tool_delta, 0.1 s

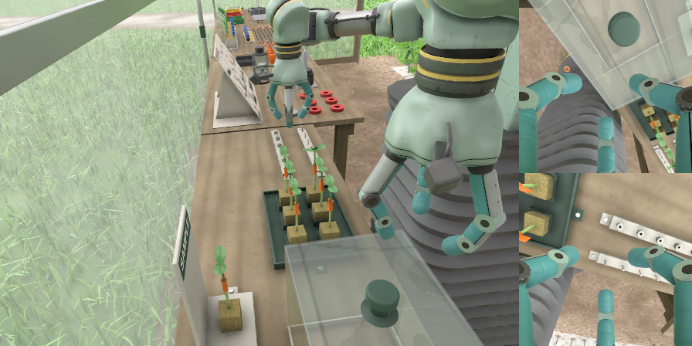R 53 349 809, 0 100 0, 10 0 100, 53, tips 0 -37 146, 29 17 146, -29 17 146. L 153 250 275, 0 100 0, -100 0 -9, 54, tips 0 35 147, 30 -18 147, -31 -17 147. Base. Camera 539, -4 54 84, 100 7 0

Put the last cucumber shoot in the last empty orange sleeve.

R500500500500500500504t500500500i503502501m497501501 L500500500500500500501t500500500i500500500m500500500 B500500500
